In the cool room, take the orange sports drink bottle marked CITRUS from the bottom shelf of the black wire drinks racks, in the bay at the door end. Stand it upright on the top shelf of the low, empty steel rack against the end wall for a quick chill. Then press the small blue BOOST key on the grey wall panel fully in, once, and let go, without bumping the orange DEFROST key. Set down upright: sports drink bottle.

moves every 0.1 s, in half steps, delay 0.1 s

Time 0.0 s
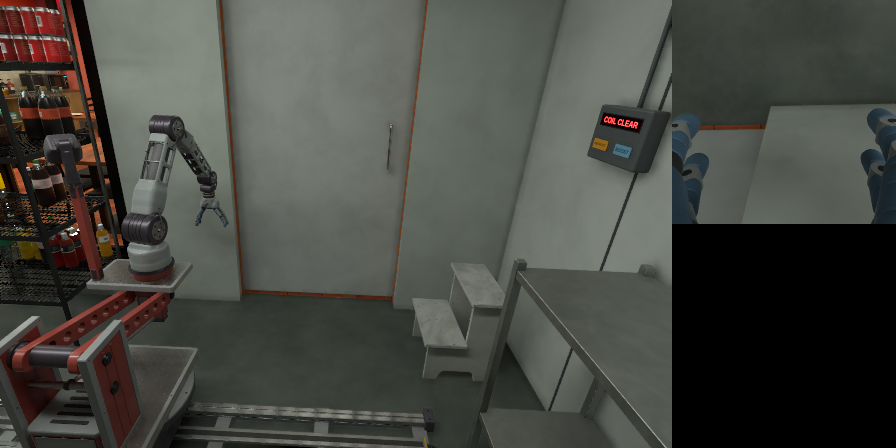C523 R341693697500600499400500502126t518426647i518574647m482574647r482426647e327560636

hold
R492504506502500501500t500504500i500496500m500496500r500504500
R479510515504498501500t500507500i500493500m500493500r500507500
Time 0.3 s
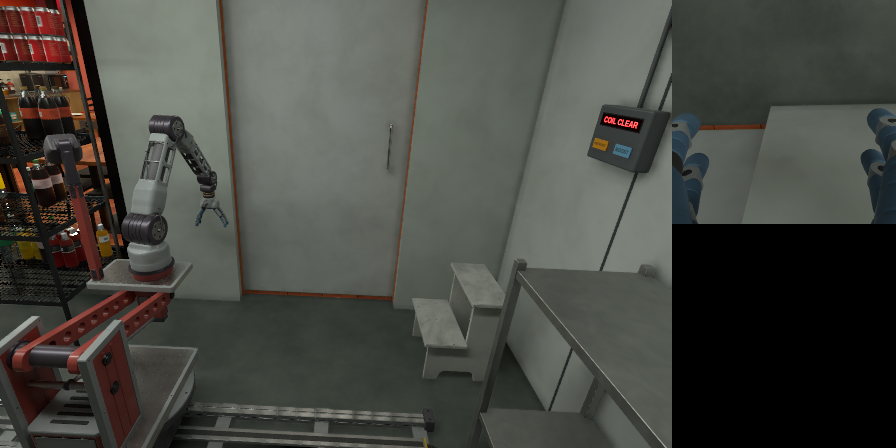C523 R340693698500600500400500502126t518427647i518573647m482573647r482427647e327560637

R460518527508496502500t500510500i500490500m500490500r500510500
R440526540512496501500t500510500i500490500m500490500r500510500
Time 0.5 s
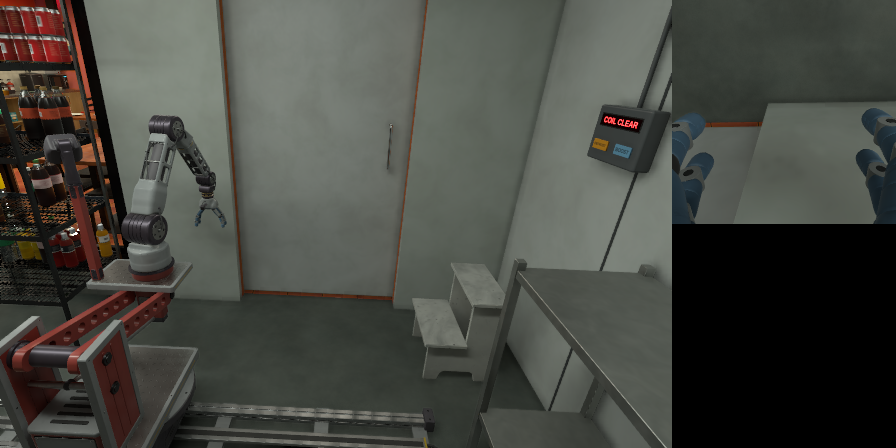C523 R336695701499600502400499501117t518433647i518566647m482566647r482434647e326561638

R425532546516494502500t500509500i500490500m500490500r500510500
R419534549518494503500t500507500i500490500m500490500r500510500
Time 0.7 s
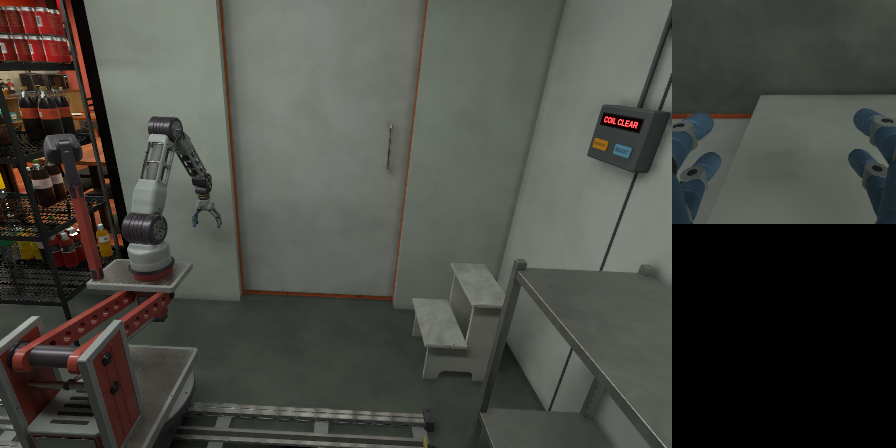C523 R328699706498600508400498499104t518440647i518560647m482560647r482440647e322563642

R413534547518494503500t500505500i500489500m500489500r500511500
R410534544517494505500t500505500i500491500m500491500r500509500
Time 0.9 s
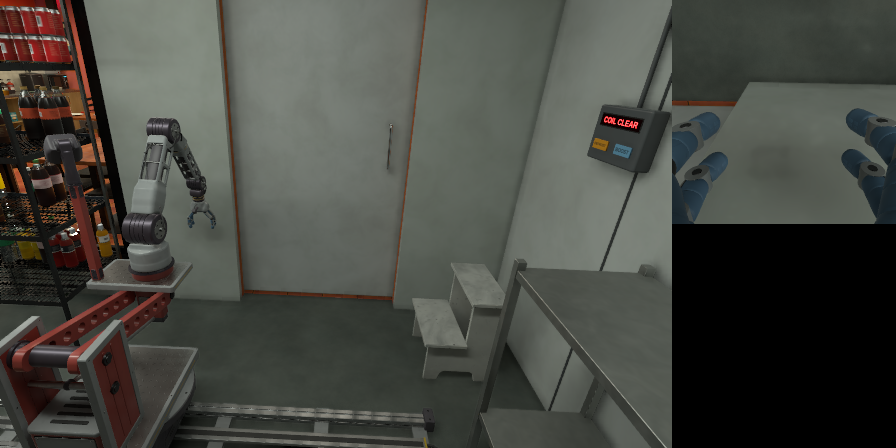C523 R316704713497599516400498496092t518444647i518552647m482552647r482448647e318565645

R409534540517494505500t500506500i500496500m500496500r500504500
R408534535517496505500t500505500i500501500m500501500r500499500
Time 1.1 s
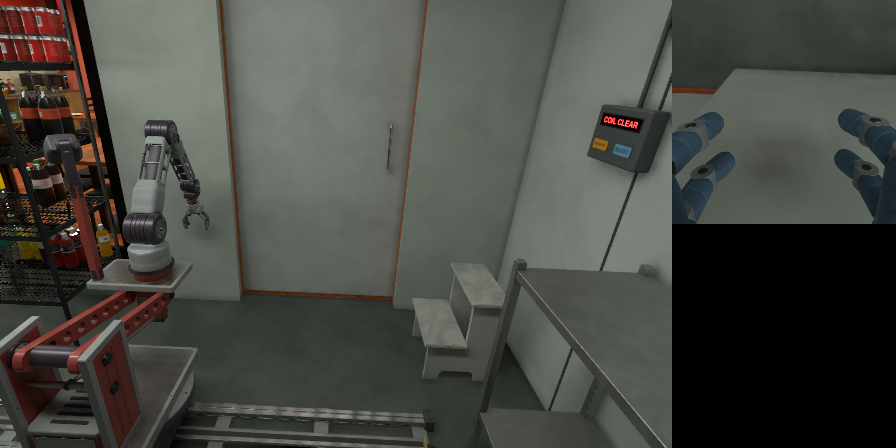C523 R306707717495597522400497494086t518448647i518550647m482550647r482450647e313568649

R405534530517496505500t500507500i500484499m500484499r500516499
R402534526517494505500t500498500i500499500m500499500r500501500
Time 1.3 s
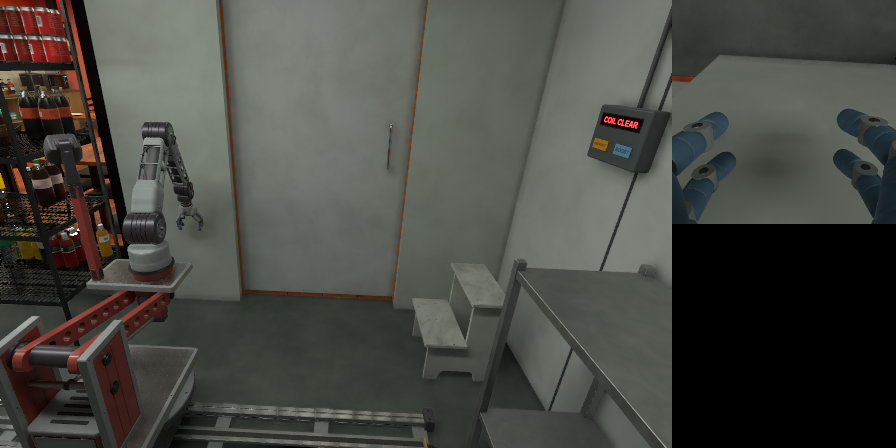C523 R296711720493596528400496492076t518452647i518543647m482543647r482457647e308570652

R402532519517494505500t500499500i500500499m500500499r500500499
R401532515517496505500t500503500i500499500m500499500r500501500
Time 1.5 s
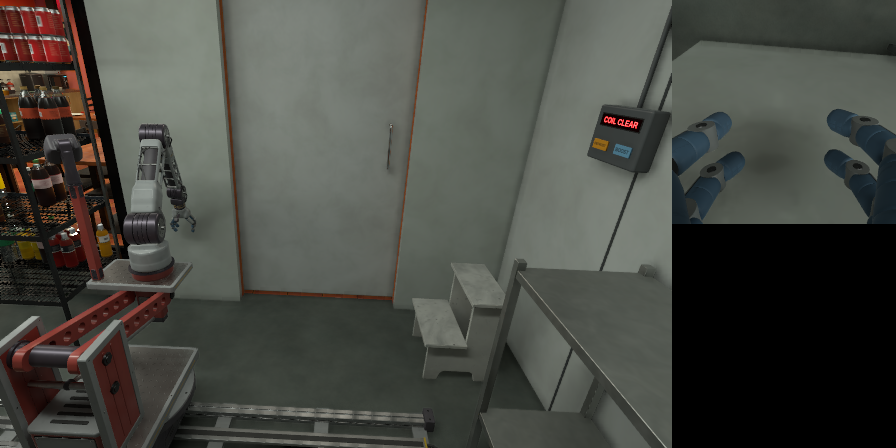C523 R285715722491594534401495490081t518449647i518546647m482546647r482454647e302573654

R397532512517496505500t500503500i500503500m500503500r500497500
R397530508518496503500
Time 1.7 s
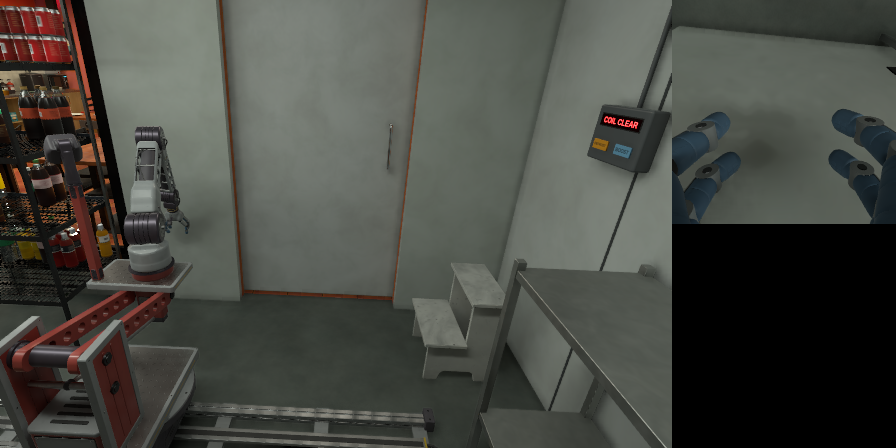C523 R277718723490592538401494488076t518452647i518544647m482544647r482456647e295577656

R394528501520494503500
R396528495519494505500
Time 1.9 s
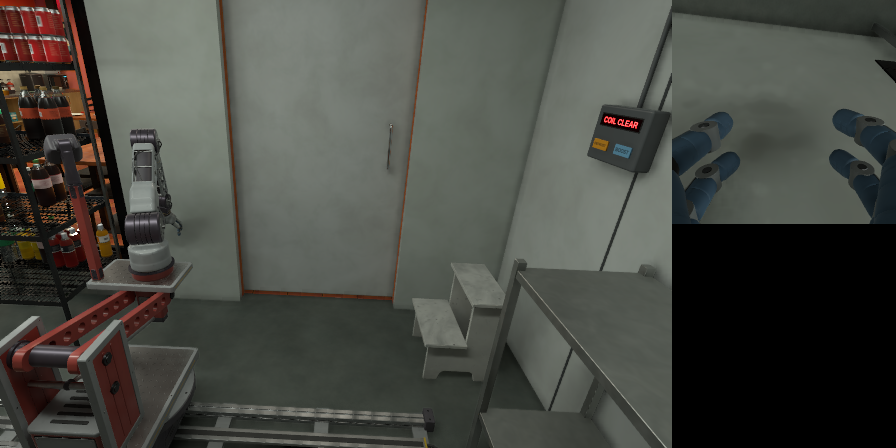C523 R266721724489589545401495486079t518452647i518547647m482547647r482453647e287580657

R397528489519496505500
R399528483519496505500
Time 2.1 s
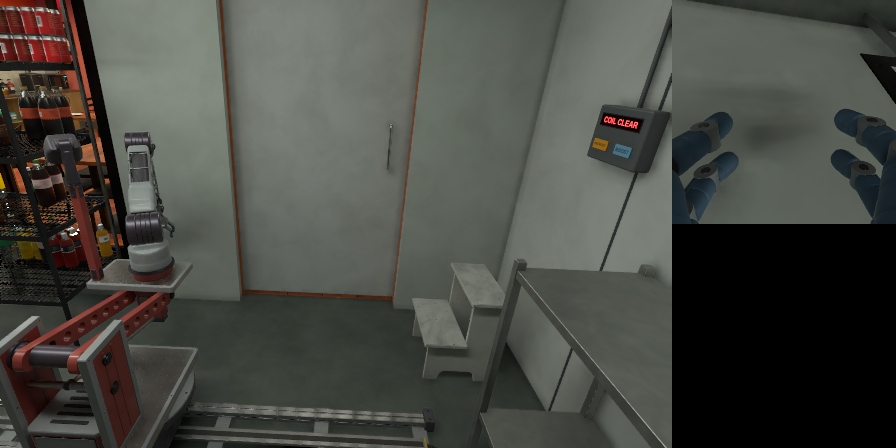C523 R255724723487585551401494484079t518452647i518548647m482548647r482452647e280584657

R399530477519496505500
R400528471521494506500
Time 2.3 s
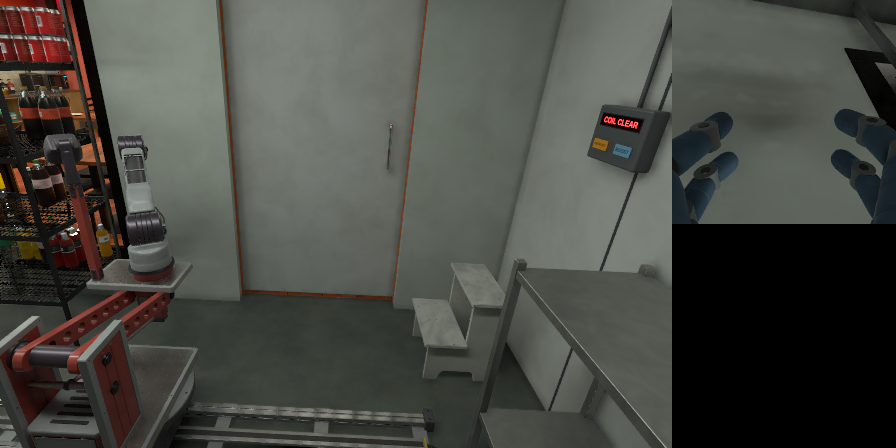C523 R241728720484580558402494481079t518452647i518548647m482548647r482452647e271588656

R404526464522494504500
R406526456522494504500
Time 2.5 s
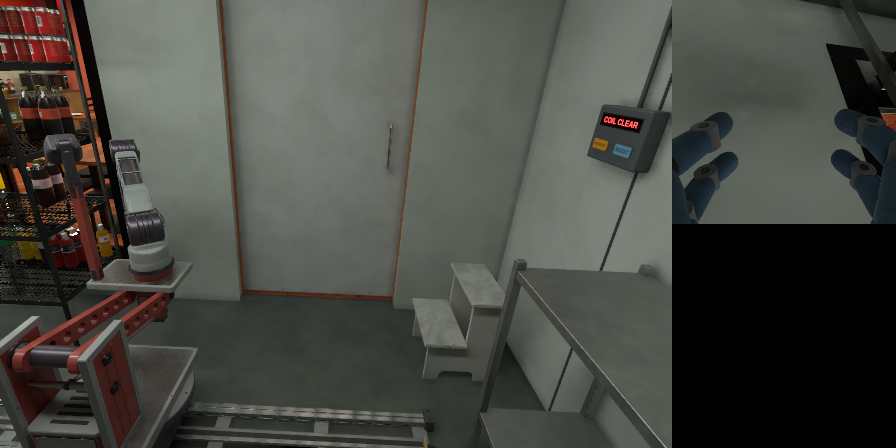C523 R230730716482575564402494479080t518452647i518548647m482548647r482452647e262592654

R408524449524494504500
R414522442524494504500
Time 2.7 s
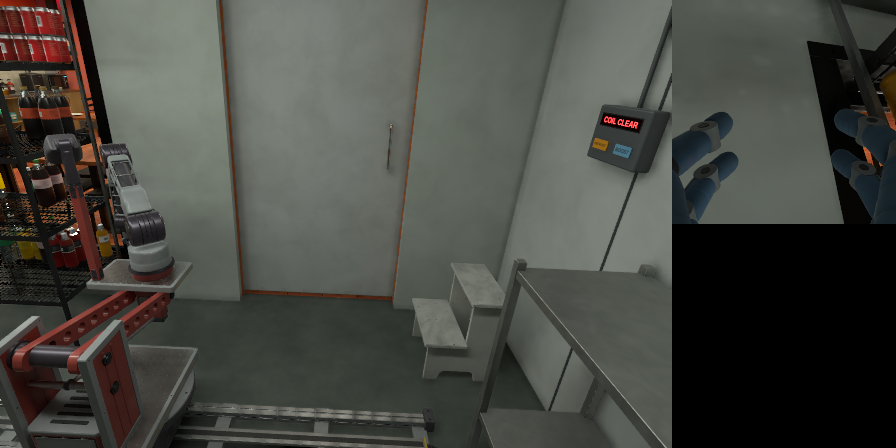C523 R220733710479568570403495476080t518452647i518548647m482548647r482452647e253597650

R418520435526492505500
R422518427526492505500
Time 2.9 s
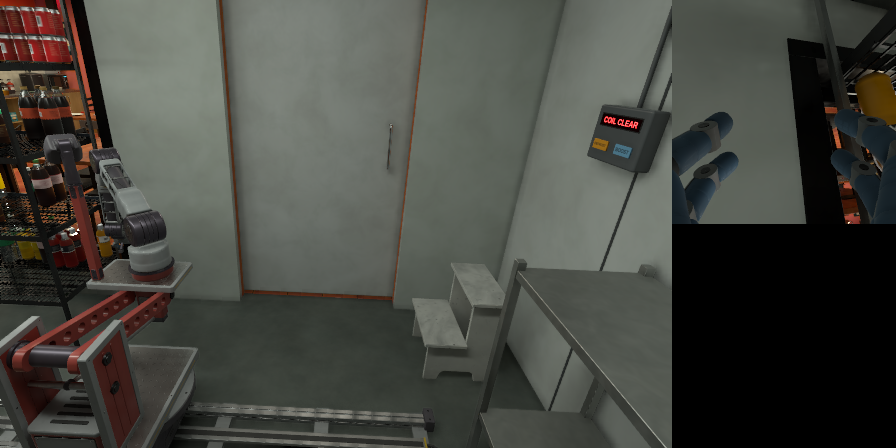C523 R213734705477563574404495473080t518452647i518548647m482548647r482452647e244602645

R428516423526492505500
R433514418528492505500
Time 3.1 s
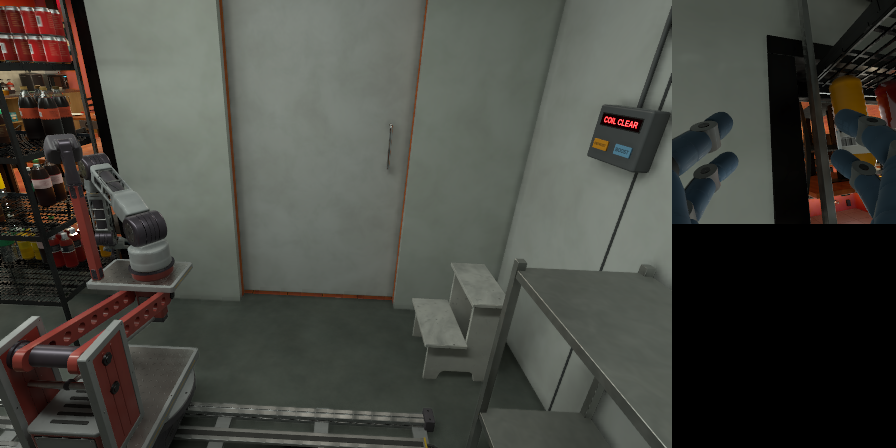C523 R203736695473553580405497469080t518452647i518548647m482548647r482452647e235608638

R442510414528490505500
R450506414525490507500
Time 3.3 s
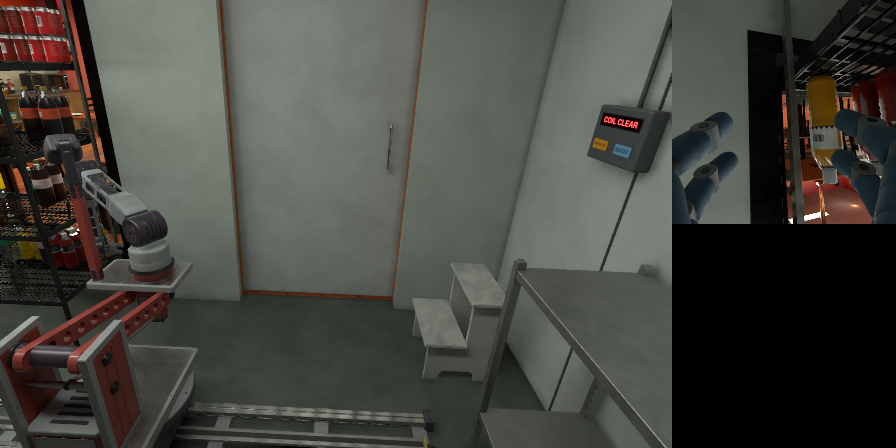C523 R199737688469546583406498466080t518452647i518548647m482548647r482452647e228614630

R463504430521492506500
R474502450515494504500
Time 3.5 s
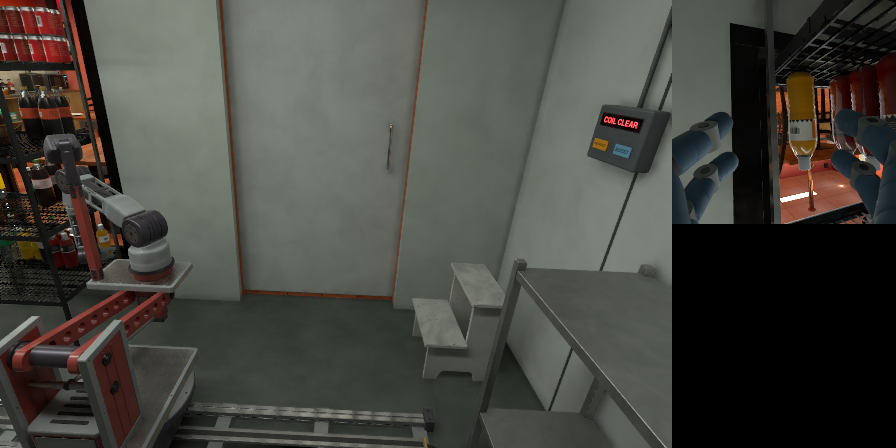C523 R194737680466538586407499463080t518452647i518548647m482548647r482452647e222618623

R485500471510496503500
hold
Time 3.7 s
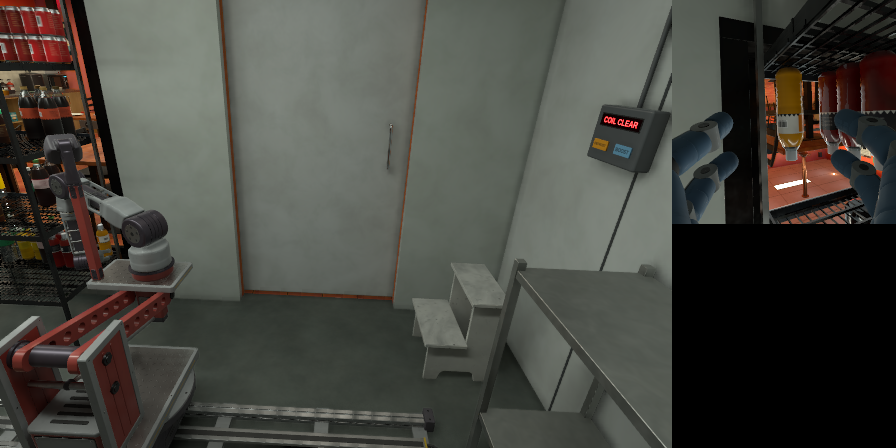C523 R192737676464534587408500462080t518452647i518548647m482548647r482452647e220620620

hold
R499500504
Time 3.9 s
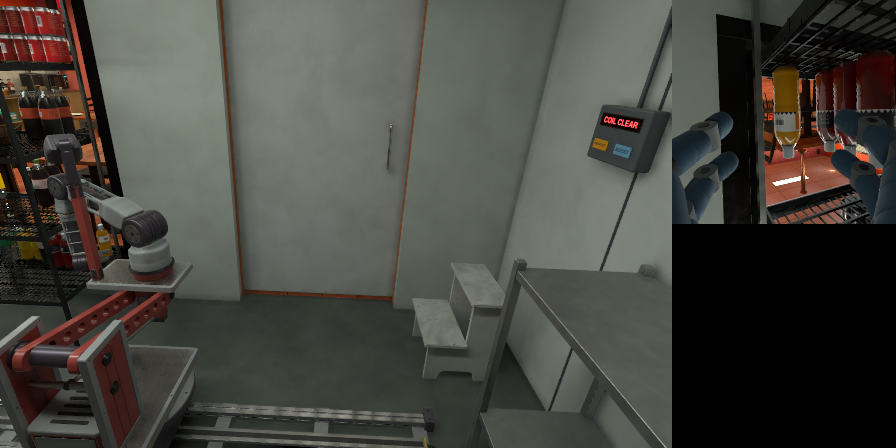C523 R192737676464534587408500462080t518452647i518548647m482548647r482452647e220621620

R492502514
R483504531502502501500
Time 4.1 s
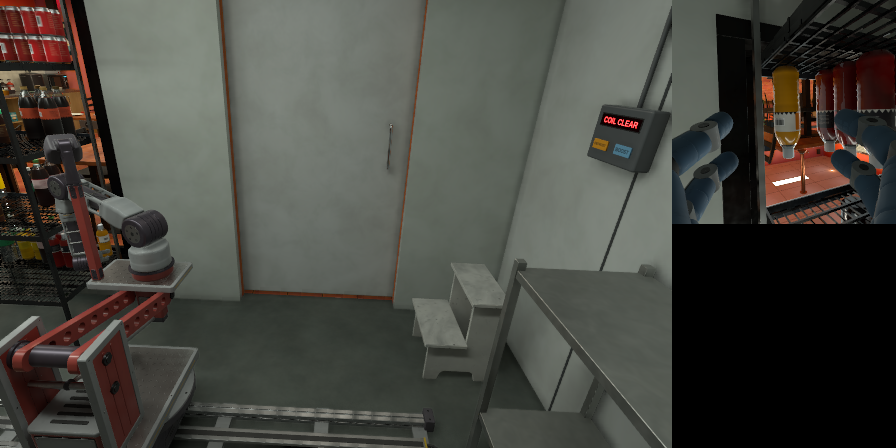C523 R191737677464534587408500462080t518452647i518548647m482548647r482452647e220621620

R473506555504506501500
R463508575506506502500
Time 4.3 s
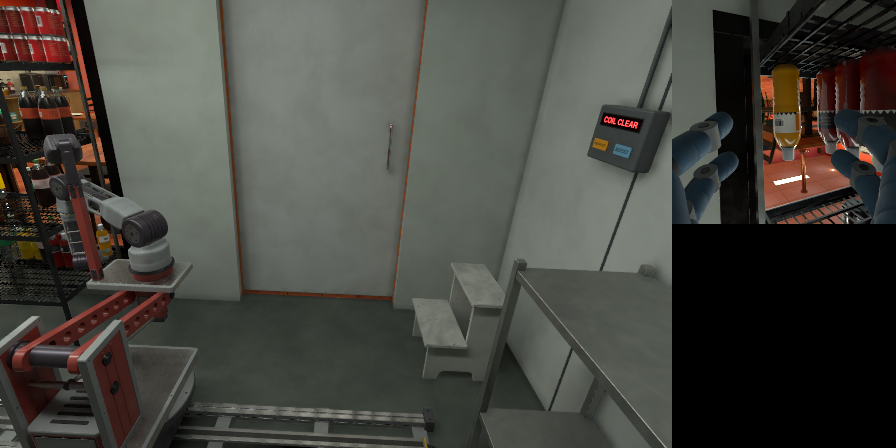C523 R189737683466532588407500464080t518452647i518548647m482548647r482452647e221623623

R456510586506506502500
R455508589506508502500
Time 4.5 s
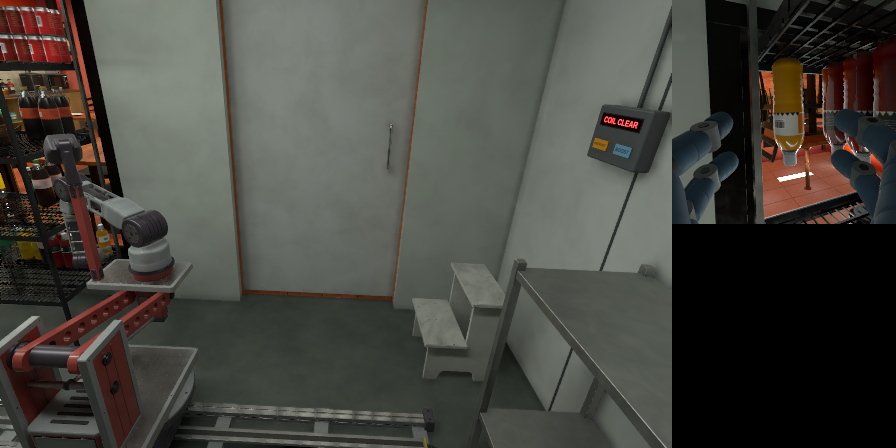C523 R184738692468530590406500466080t518452647i518548647m482548647r482452647e222627628

R456508588506508502500
R458508580506506502500
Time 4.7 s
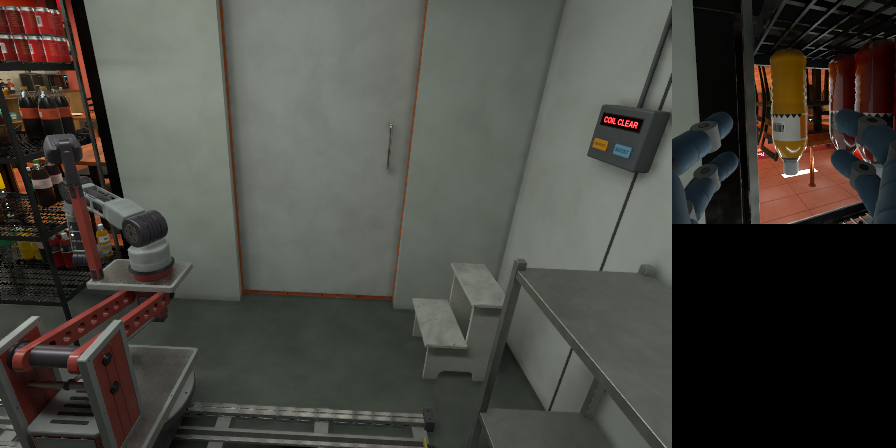C523 R178739704471527592405500470080t518452647i518548647m482548647r482452647e223631632

R469506562504504501500
R479504540502502501500
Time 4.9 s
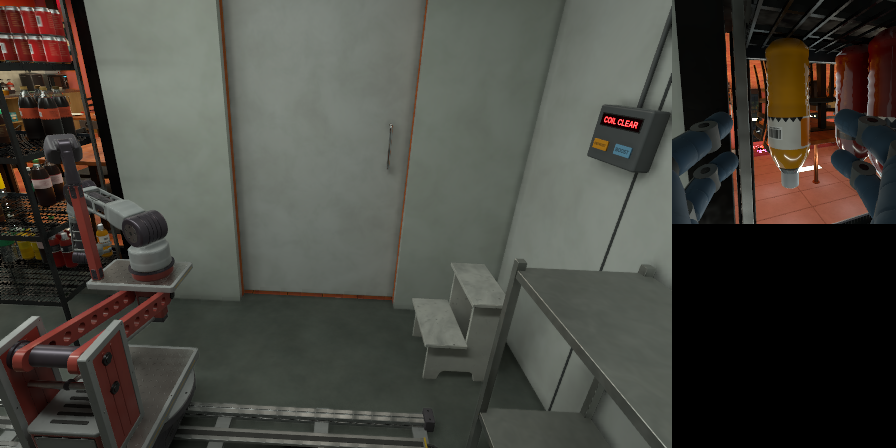C523 R175740711472526592404500471080t518452647i518548647m482548647r482452647e224636634

R490502520
hold
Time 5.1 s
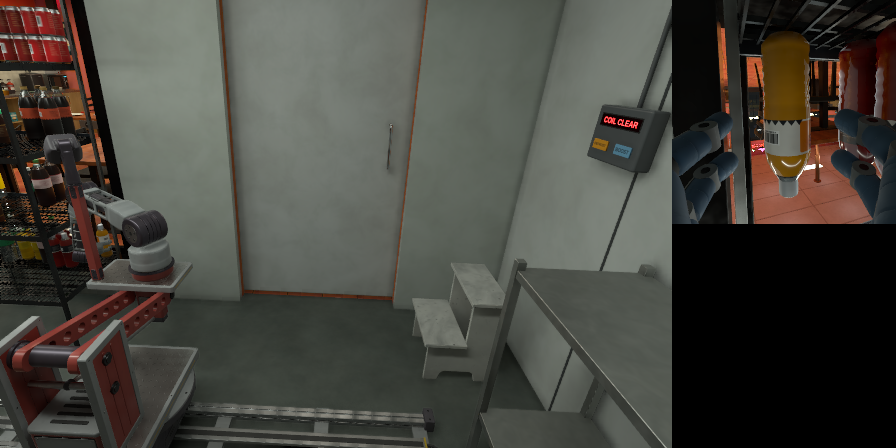C523 R174740712473526593404501471080t518452647i518548647m482548647r482452647e224637635

hold
R498500499
hold
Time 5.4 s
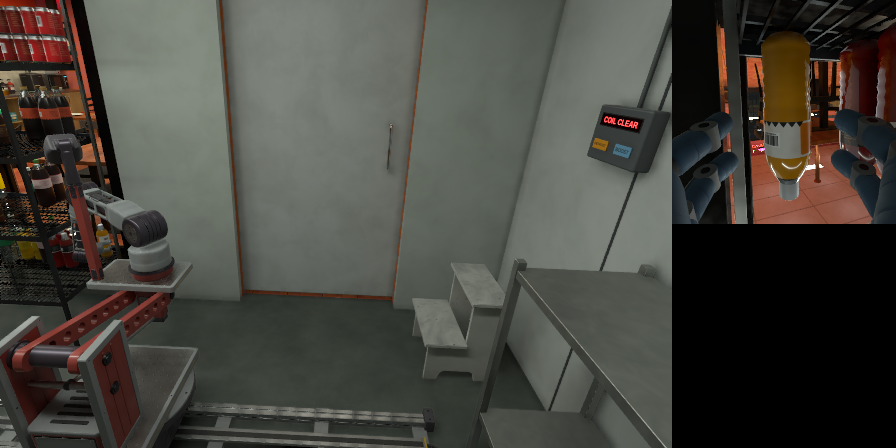C523 R174740712472526593404501471080t518452647i518548647m482548647r482452647e224637636

R499500502t500501500i500499500m500499500r500501500
R494500515t500505500i500496500m500496500r500504500
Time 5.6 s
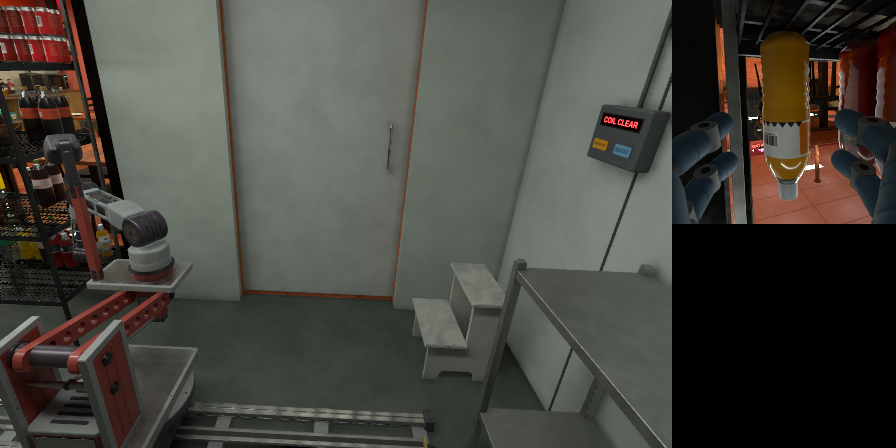C523 R174740712472526593404500471080t518452647i518548647m482548647r482452647e224637636

R488500530
R485500541500498500500i500496500m500496500r500504500
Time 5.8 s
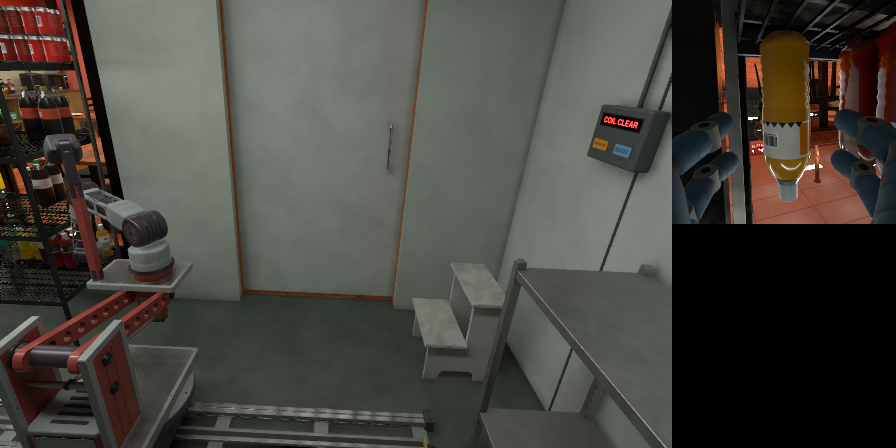C523 R173740714472526593404500471075t518455647i518546647m482546647r482454647e225638637

R483500547t500499500i500499500m500499500r500501500
R484500543500498500500t500508499i500486499m500486499r500514499
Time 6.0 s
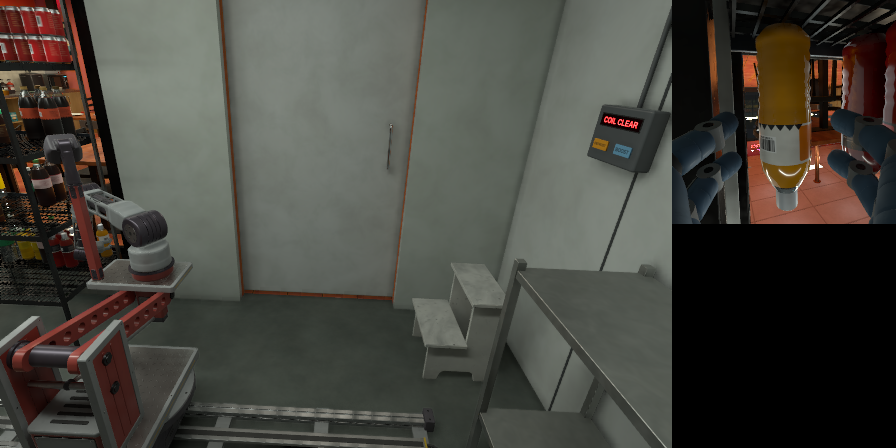C523 R171740719472526592404500471071t518457647i518544647m482544647r482456647e226640639

R486500536t500500499i500499500m500499500r500501500
R489500532t500506499i500492499m500492499r500508499
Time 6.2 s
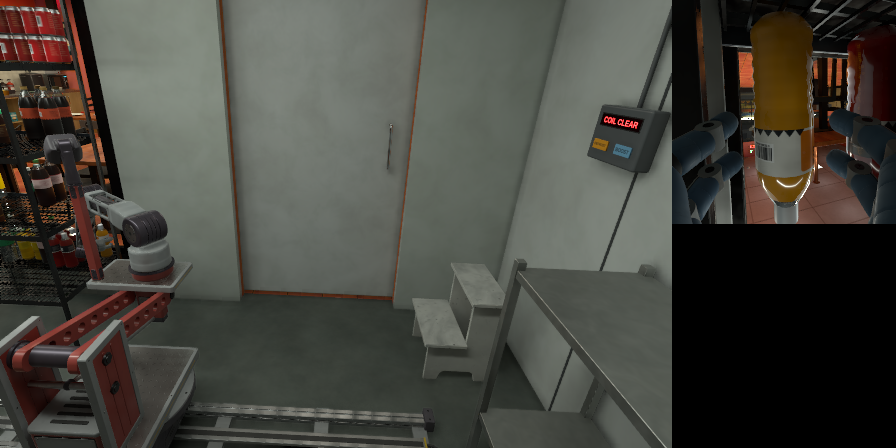C523 R169740724471526592405500470062t518460647i518538647m482538647r482462647e227642641

R492500531t500497500i500505500m500505500r500495500
R492500529
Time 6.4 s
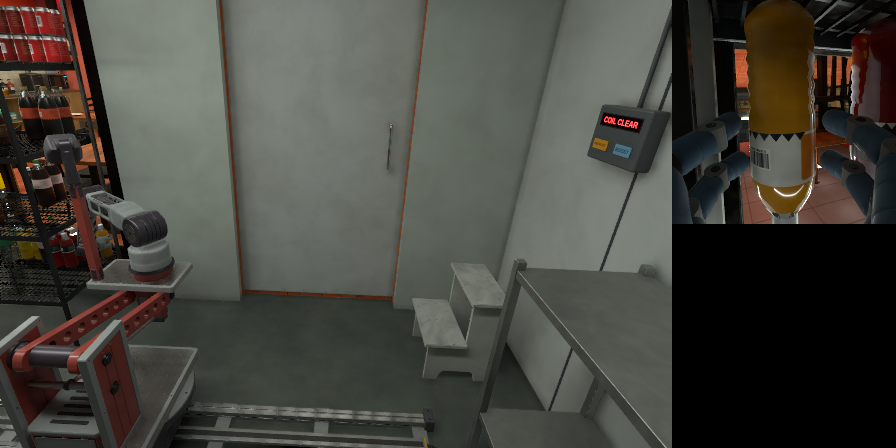C523 R168740727471526592405500470061t518461646i518537646m482537646r482463646e227644642

R493500525
R495498526t500499500i500502500m500502500r500495500
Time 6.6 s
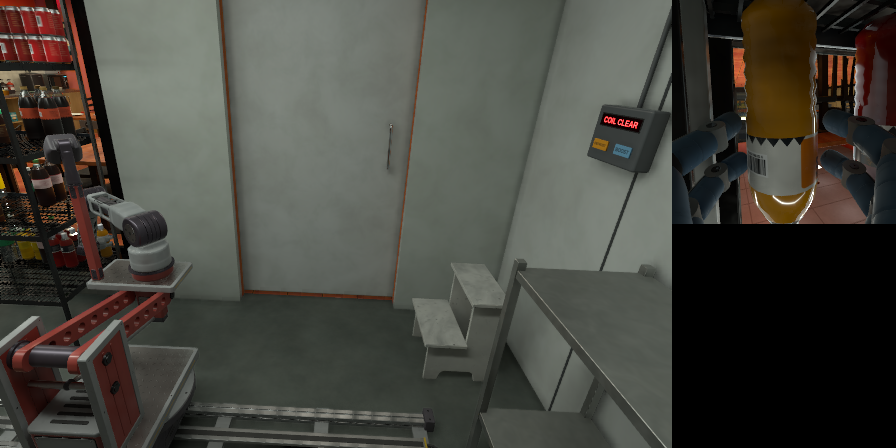C523 R167740730472526592404501471067t518458646i518541647m482541647r482463646e227645643

Rr500493500
Rr500490500
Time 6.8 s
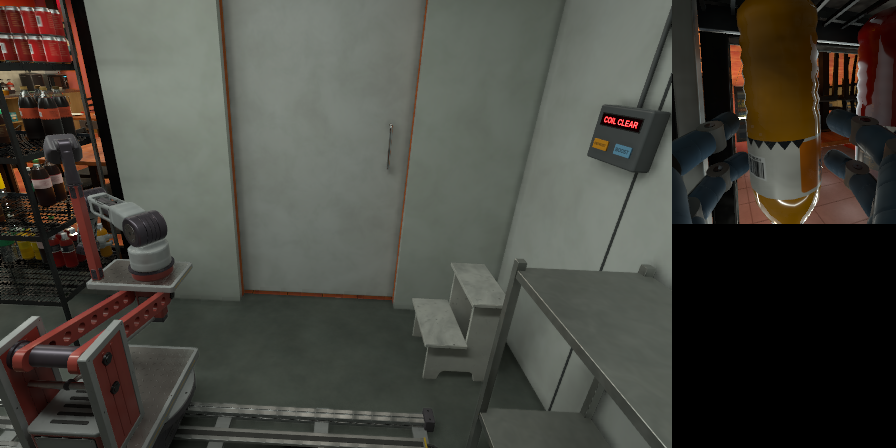C523 R166740731472526592404501471068t518458646i518542647m482542647r482464646e228646643

Rr500489500
Rr500488500
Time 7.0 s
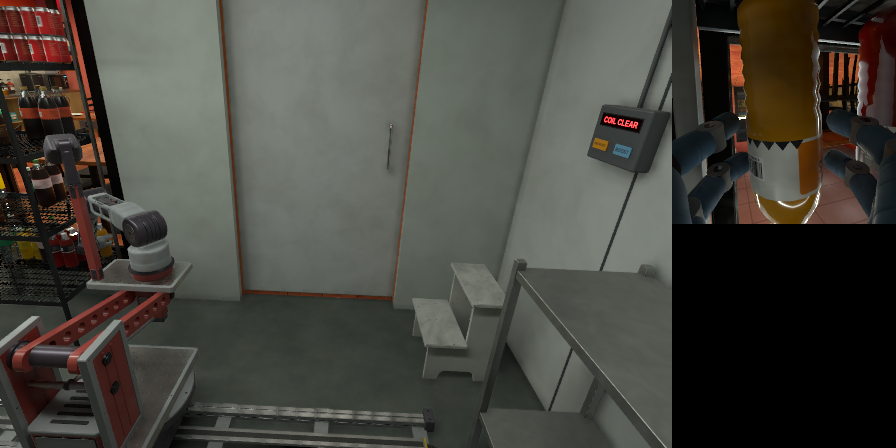C523 R166740731472526592404501471068t518458646i518542647m482542647r482464646e228646643

Rr500487500
Rr500486500
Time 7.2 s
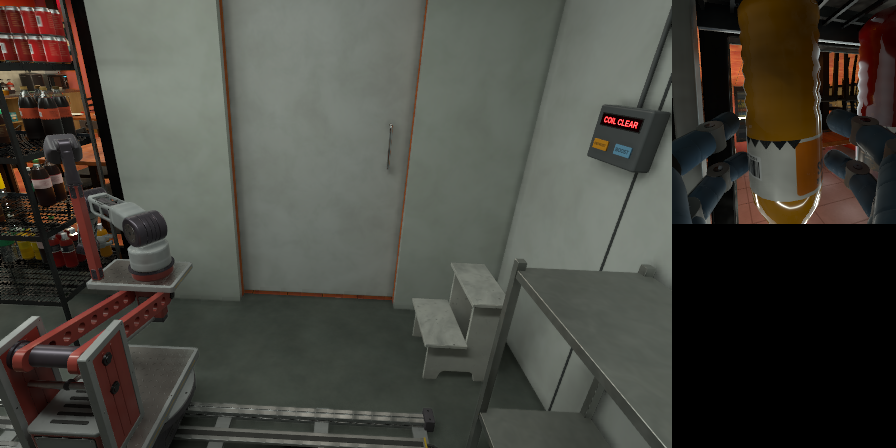C523 R166740731472526592404501471068t518458646i518542647m482542647r482464647e228646643

Rr500485500
Rr500484500
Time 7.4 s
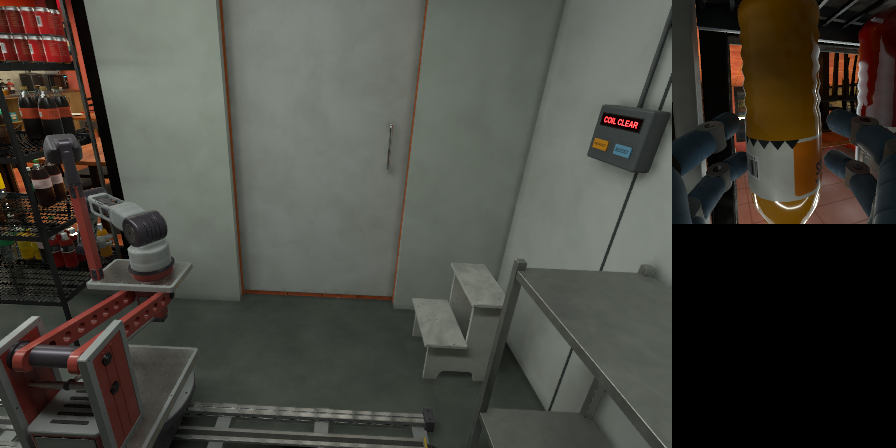C523 R166740731472526592404501471068t518458646i518542647m482542647r482463647e228646643

Rr500484499
Rr500484499
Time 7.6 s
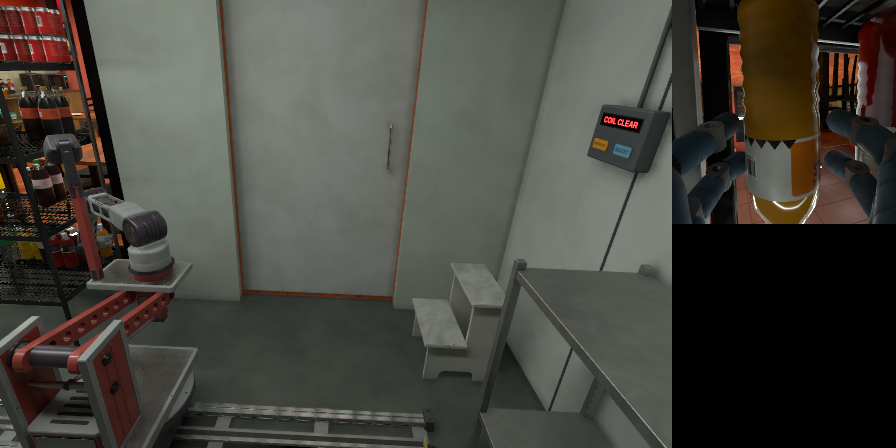C523 R166740731472526592404501471068t518458646i518542647m482542647r482462648e228646643

Rr500484498
Rr500483498
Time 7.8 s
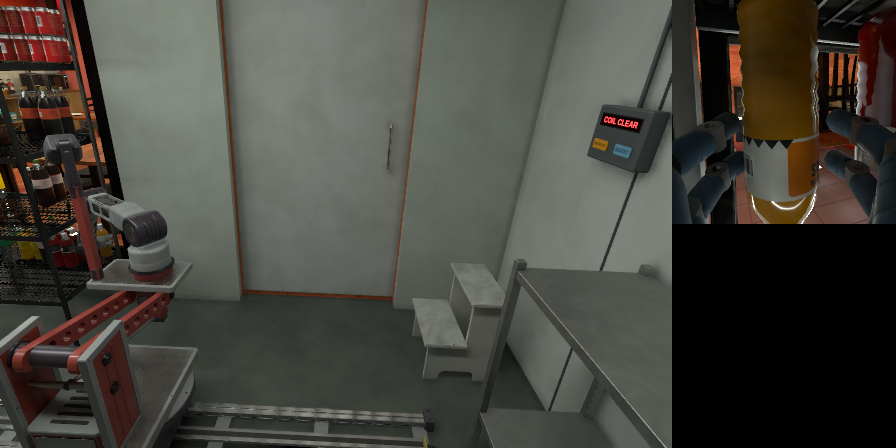C523 R166740731472526592404501471068t518458646i518542647m482542647r482461648e228646643

hold
Rt500501500i500499500m500499500r500490499
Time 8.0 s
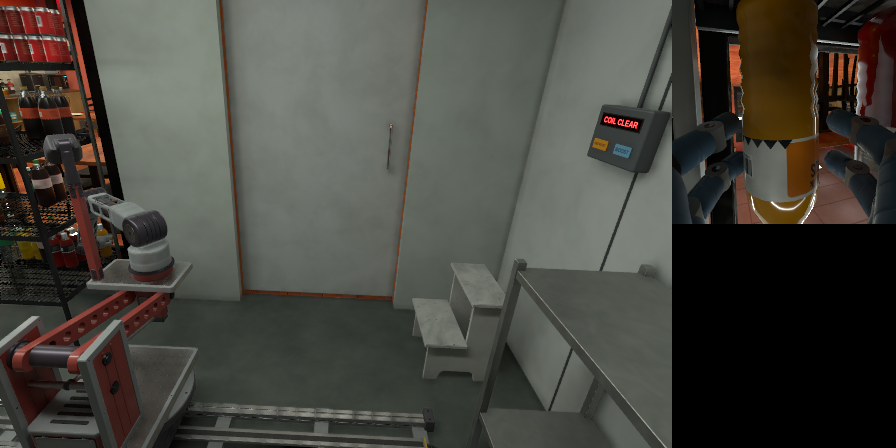C523 R166740731472526592404501471068t518458646i518542647m482542647r482461647e228646643

Rt500505500i500495500m500495500r500497499
Rr500499499
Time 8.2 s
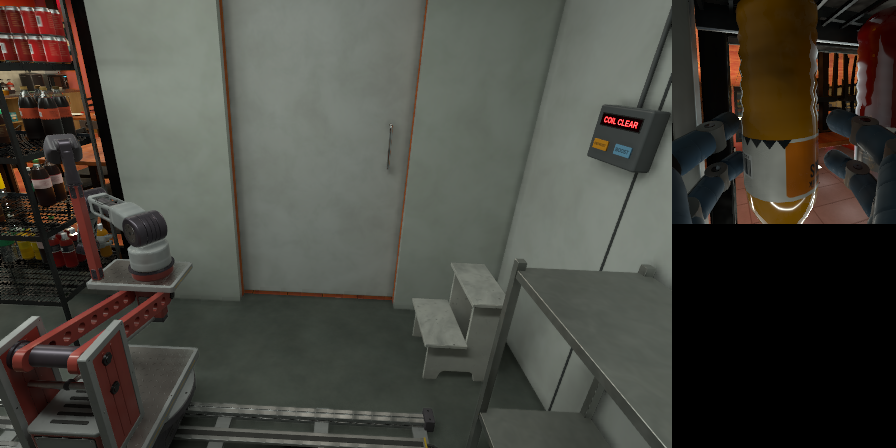C523 R166740731472526592404501471065t518459646i518541647m482541647r482463647e228646643

Rt500505500i500495500m500495500r500498499
Rt500505500i500495500m500495500r500496500
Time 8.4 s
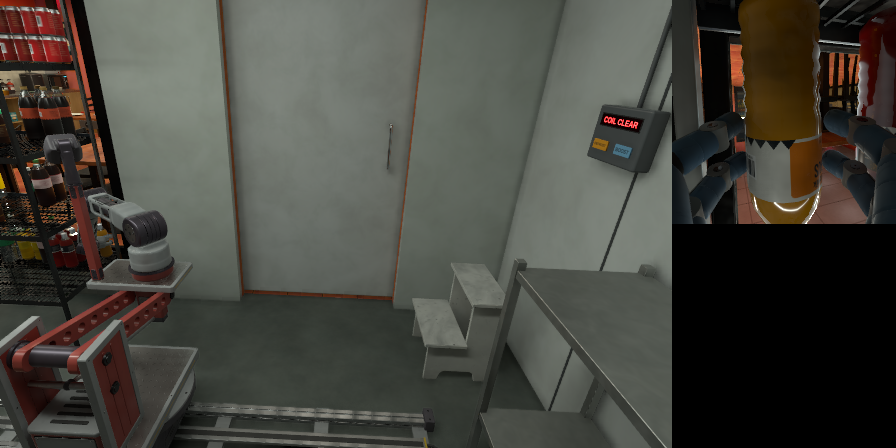C523 R167740731472526593404501471059t518462646i518538647m482538647r482465647e228646643

Rt500505500i500495500m500499500
Rt500502500m500496500r500504500
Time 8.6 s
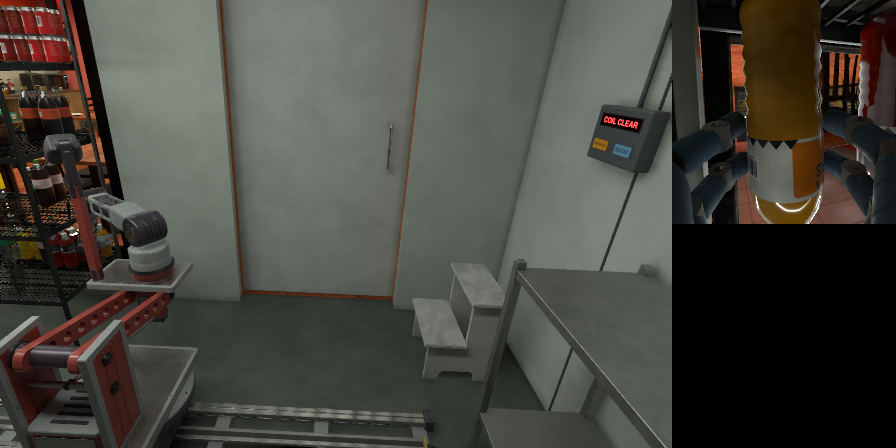C523 R167740731472526593404501471056t518464647i518537647m482538647r482466647e228646643

Rt500512498i500482496m500481496r500519496
Rt500522494i500468490m500467490r500531490
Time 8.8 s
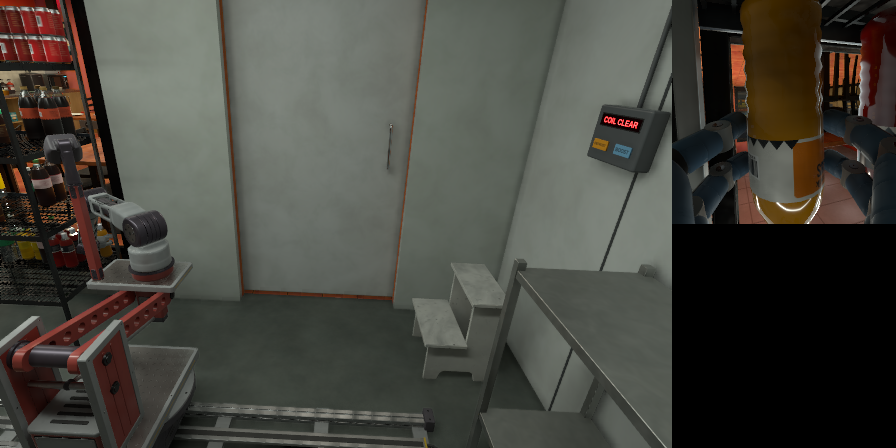C523 R167740731472526592404501471055t518465647i518537647m482538647r482467647e228646643

Rt500525492i500461486m500460486r500536486
R503500503i500462487m500461487
R505490497
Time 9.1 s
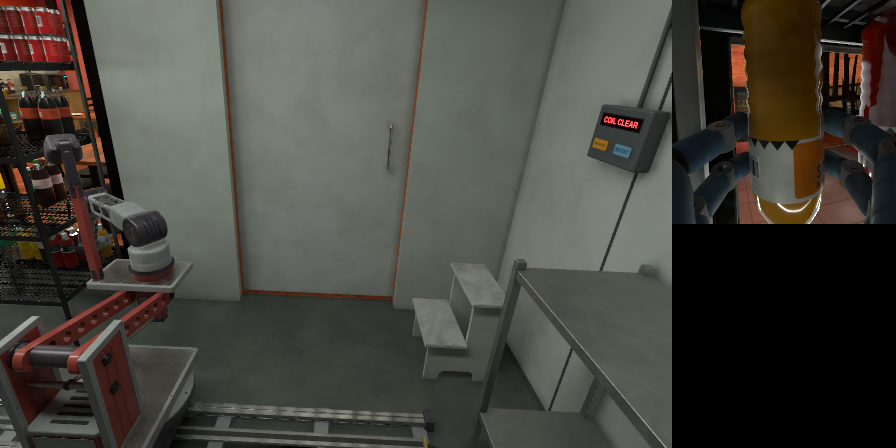C523 R167740731472526592404501471052t518467646i518535646m482536646r482469646e228646643

R507476488
R513464466
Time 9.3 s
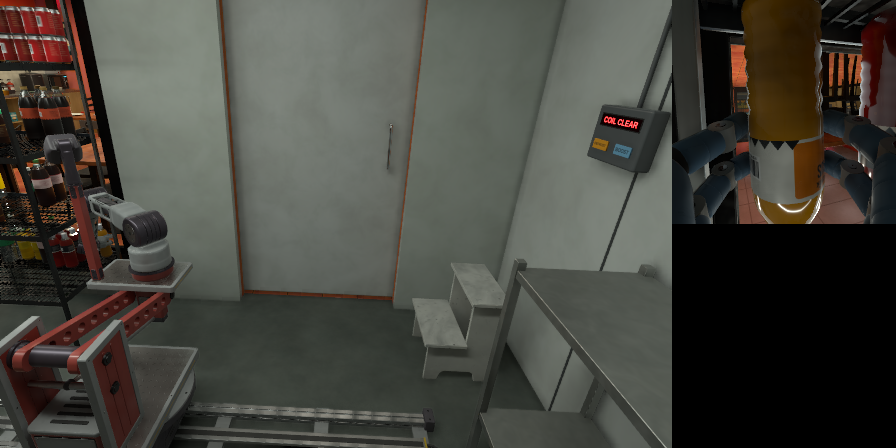C523 R167740730471526592405501470051t518468646i518535646m482536646r482469646e228643643

R523464444
R542472437
